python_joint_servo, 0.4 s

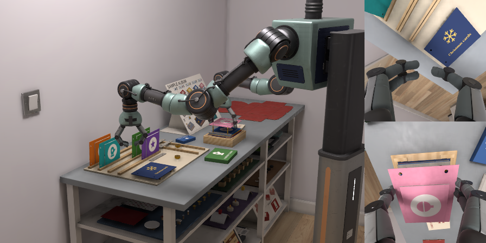R joints 38 -12 56 -12 -95 -10, 605 -133 98, 0 -4 -100, 96 29 -1, 115, tips 0 -68 146, 12 63 146, -12 64 147. L joints 30 36 66 31 -100 39, 532 516 146, 0 0 -100, -61 -80 0, 21, tips 0 19 129, 12 -18 131, -12 -19 130. Torso joints 816. Base. Camera -898 1633 741, 69 -68 -26, -70 -71 0
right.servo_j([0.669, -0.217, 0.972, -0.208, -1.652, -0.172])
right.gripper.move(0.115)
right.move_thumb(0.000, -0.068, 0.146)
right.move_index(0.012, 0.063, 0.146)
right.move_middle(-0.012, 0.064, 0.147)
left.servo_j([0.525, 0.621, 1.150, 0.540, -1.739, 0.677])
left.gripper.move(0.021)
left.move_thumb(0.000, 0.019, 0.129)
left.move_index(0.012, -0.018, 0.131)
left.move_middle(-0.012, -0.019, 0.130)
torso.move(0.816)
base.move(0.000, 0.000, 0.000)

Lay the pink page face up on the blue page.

right.servo_j([0.669, -0.215, 0.950, -0.205, -1.630, -0.168])
right.gripper.move(0.100)
right.move_thumb(0.000, -0.057, 0.149)
right.move_index(0.012, 0.054, 0.148)
right.move_middle(-0.012, 0.055, 0.148)
left.move_middle(-0.012, -0.018, 0.130)
